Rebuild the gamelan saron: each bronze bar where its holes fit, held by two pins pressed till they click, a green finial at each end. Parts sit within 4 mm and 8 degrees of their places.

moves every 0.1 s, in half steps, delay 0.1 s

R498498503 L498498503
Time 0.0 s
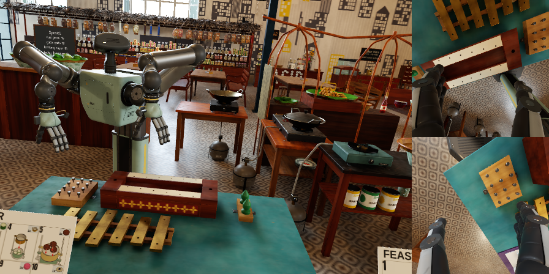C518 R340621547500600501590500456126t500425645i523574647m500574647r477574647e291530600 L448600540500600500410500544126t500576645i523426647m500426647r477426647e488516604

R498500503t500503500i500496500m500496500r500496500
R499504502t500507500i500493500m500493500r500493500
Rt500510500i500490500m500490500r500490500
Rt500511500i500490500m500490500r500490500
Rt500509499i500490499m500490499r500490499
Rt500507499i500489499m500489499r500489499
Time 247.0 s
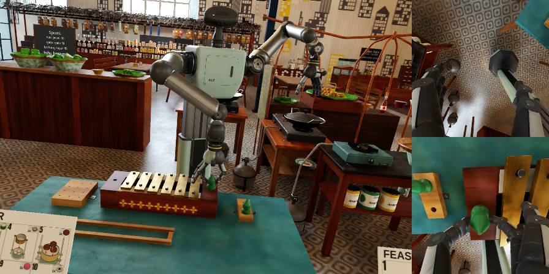C518 R518647545500600500400500499029t500475644i523580645m500521646r477579645e457534551 L646555657500600500410500457126t500576645i523426647m500426647r477426647e621471728

Rt500499500i500501500m500500501r500501500
Ri500501500m500501500r500501500
Rt500499500
Rt500499500m500500499
Rt500497500m500501500
Rt500493500i500507496m500507500r500508496
Rt500489500i500512493m500512500r500514492
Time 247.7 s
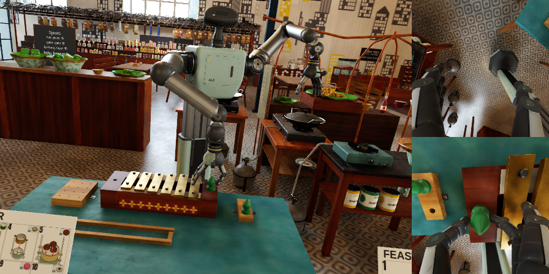C518 R518649545500600500400500499035t500472645i523580645m500524647r477579645e457535552 L646555657500600500410500457126t500576645i523426647m500426647r477426647e621471728

Rt500492500i500517489m500509499r500518489
Rt500496500i500515489r500515489
Ri500510492m500501500r500510492
Ri500507494
hold
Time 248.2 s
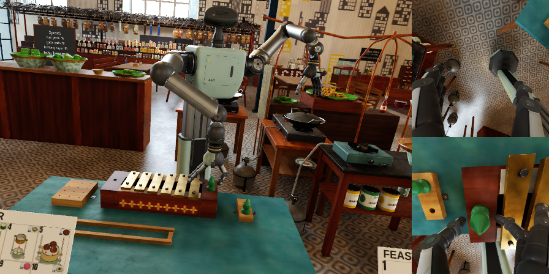C518 R518649545500600500400500499053t500464645i523598633m500534646r477597634e457535552 L646555657500600500410500457126t500576645i523426647m500426647r477426647e621471728

Rr500507494
hold
Rr500504496
R498496500
R498478500
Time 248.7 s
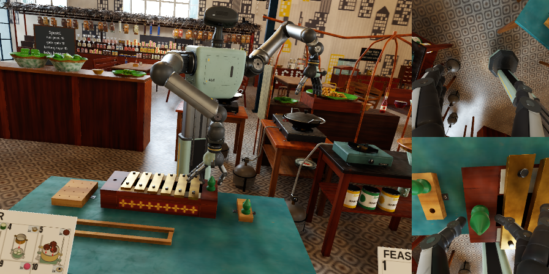C518 R518649545500600500400500499053t500464645i523602630m500534647r477603629e457535552 L646555657500600500410500457126t500576645i523426647m500426647r477426647e621471728

R498456502e498470498
R500444502500502500500
R508442499500506500500
R535450487500522500500
R566462475500540498500
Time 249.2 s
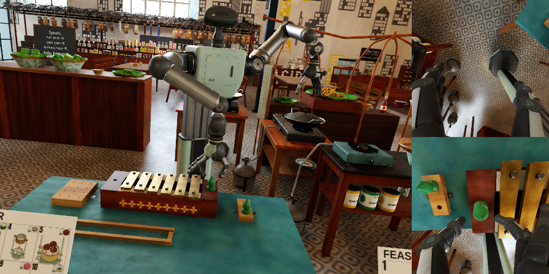C518 R518638544500600500400500501053t500464645i523602629m500534647r477602629e456528551 L646555657500600500410500457126t500576645i523426647m500426647r477426647e621471728

R583482469502552500500
R589498467502556500500
R589514467500556500500
R585526469500554500500
R575538472498548498500
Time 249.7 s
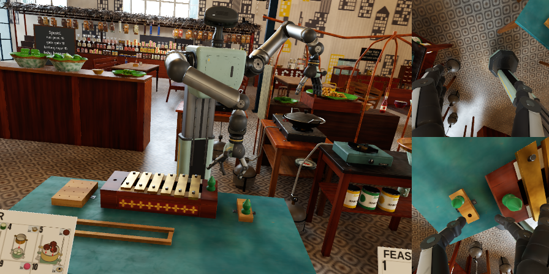C518 R541635536499600501411499546053t500464645i523602629m500534647r477602629e477531552 L646555657500600500410500457126t500576645i523426647m500426647r477426647e621471728

R566550473498544498500
R548564480498534500500
R531570487498522500500
R515556493498510498500
R502540498
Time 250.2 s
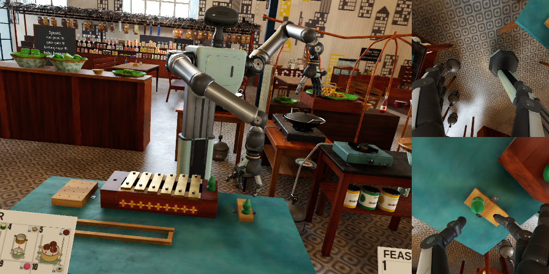C518 R557650530499600501434499575053t500464645i523602629m500534647r477602629e500545561 L646555657500600500410500457126t500576645i523426647m500426647r477426647e621471728

R496520500
hold
hold
hold
R496510498
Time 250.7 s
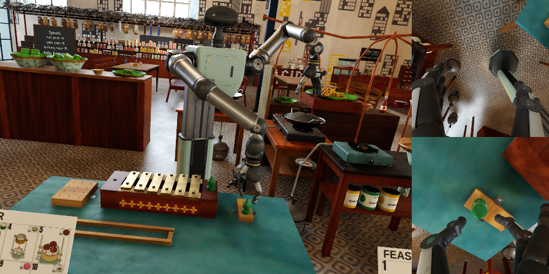C518 R558656529500600500434500576053t500464645i523602629m500534647r477602629e502549563 L646555657500600500410500457126t500576645i523426647m500426647r477426647e621471728

R494524496
R494528498
R496526502
R496522502
R496518504
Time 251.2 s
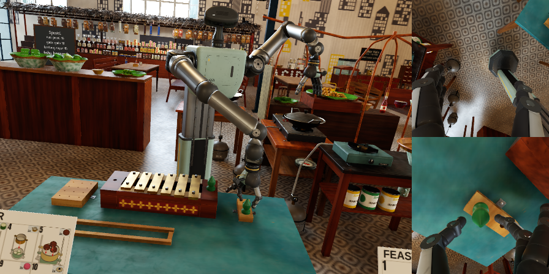C518 R558662528500600500434500576053t500464645i523602629m500534647r477602629e505553566 L646555657500600500410500457126t500576645i523426647m500426647r477426647e621471728

R496510502
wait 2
Rt500501500m500498500
Rt500505500m500495500
hold
Rm500495500
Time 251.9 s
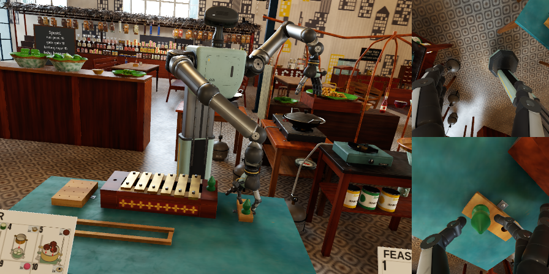C518 R558665528500600500434500576050t500465645i523602629m500533647r477602629e506555568 L646555657500600500410500457126t500576645i523426647m500426647r477426647e621471728

Rt500505500m500495500
Rm500495500
Rt500505500m500495500
Rt500504500m500495500
Rt500504500m500495500
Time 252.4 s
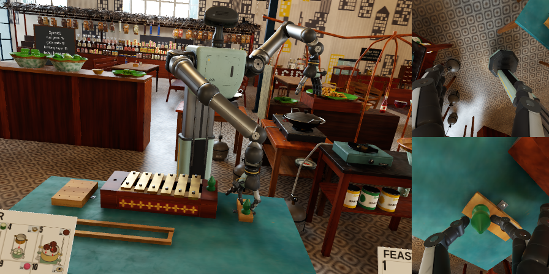C518 R558665528500600500434500576037t500471645i523602629m500526647r477602629e506555568 L646555657500600500410500457126t500576645i523426647m500426647r477426647e621471728

Rt500504500m500495500
Rt500505499m500491497r500500501
Rt500517494i500495504m500474489r500497503
Rt500527488i500494505m500459477r500494505
Rt500530486i500494505m500457475r500494505
Rt500530486i500494505m500457475r500494505
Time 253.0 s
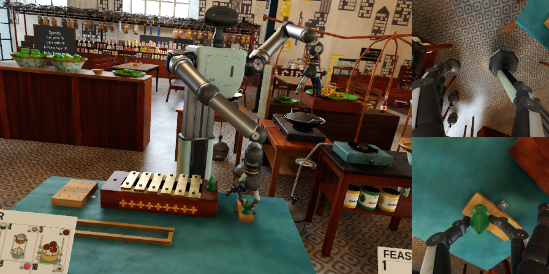C518 R558665528500600500434500576029t500475644i523599632m500521646r477600631e506555568 L646555657500600500410500457126t500576645i523426647m500426647r477426647e621471728

Ri500493505r500494505
Rt500529487i500493505r500493505
Ri500493504r500493505
Ri500493504r500494504
Ri500493504r500494504
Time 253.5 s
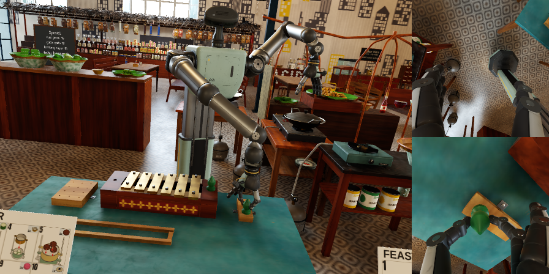C518 R558665528500600500434500576028t500476644i523590639m500522646r477591639e506555568 L646555657500600500410500457126t500576645i523426647m500426647r477426647e621471728

Ri500493504r500496502
R496498504i500493504
R494498503
Rr500497501
Rr500496502
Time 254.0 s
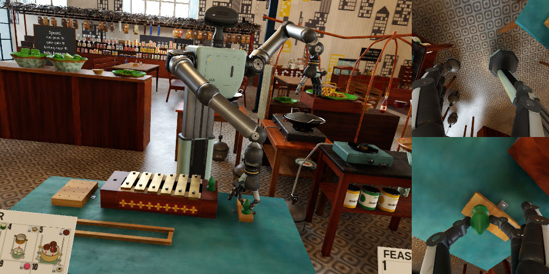C518 R558665528500600500434500575028t500476644i523580644m500522646r477585642e506555567 L646555657500600500410500457126t500576645i523426647m500426647r477426647e621471728

hold
Rr500495502
R498486504
R496468504
R492452501
R488444503
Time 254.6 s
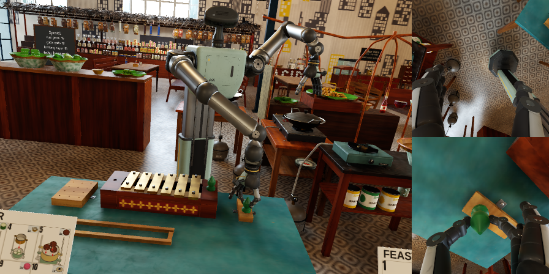C518 R557662529500600500434500576028t500476644i523579645m500522646r477578645e504552565 L646555657500600500410500457126t500576645i523426647m500426647r477426647e621471728

R476432504
R459418509
R441416509
R425426512e410448469
R412440515e406452476
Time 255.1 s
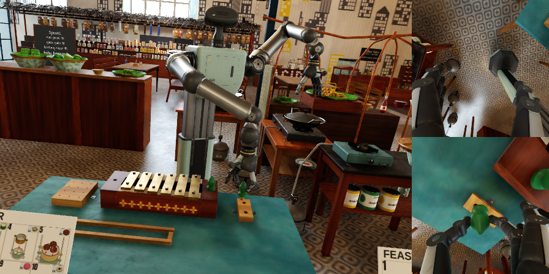C518 R549642530500600499434501576028t500476644i523579645m500522646r477578645e487539555 L646555657500600500410500457126t500576645i523426647m500426647r477426647e621471728

R405452514e403466484
R401460514e404464490
R396468516e406458500
R396474516
R392480517
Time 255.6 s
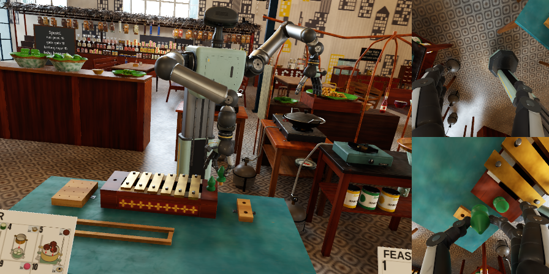C518 R524629533501600499434501576028t500476644i523579645m500522646r477578645e459527551 L646555657500600500410500457126t500576645i523426647m500426647r477426647e621471728

R392486517
R392488515
R392492515
R392494515
R392496515500500502500
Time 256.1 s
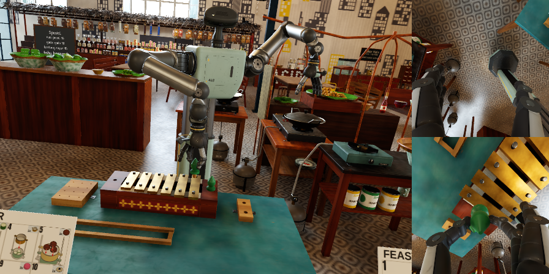C518 R495626537501600500434500576028t500476644i523579645m500522646r477578645e431525557 L646555657500600500410500457126t500576645i523426647m500426647r477426647e621471728

R394498517e420498548
R394502517
R394502515
R394504515
R394506517
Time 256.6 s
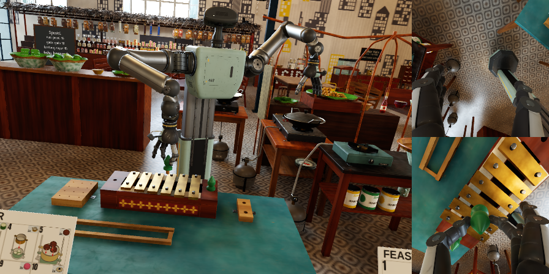C518 R466626541500600500434500575028t500476644i523579645m500522646r477578645e406526572 L646555657500600500410500457126t500576645i523426647m500426647r477426647e621471728

R396510518
R394512517
R394512517
R396514516
R396518516
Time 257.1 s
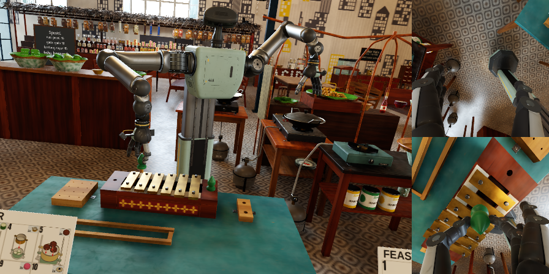C518 R437629545501600500434500575028t500476644i523579645m500522646r477578645e389531592 L646555657500600500410500457126t500576645i523426647m500426647r477426647e621471728

R398522518
R408526517
R425532514
R451532508
R480528504
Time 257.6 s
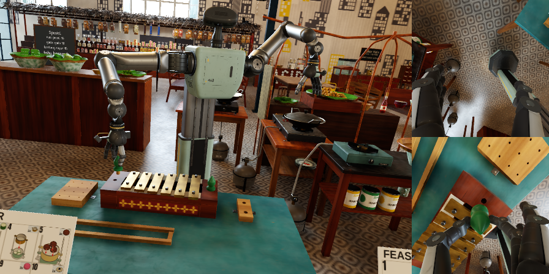C518 R411636549501600500434500575028t500476644i523579645m500522646r477578645e381533607 L645555657500600500410500457126t500576645i523426647m500426647r477426647e621471728

R496518502
hold
hold
hold
hold
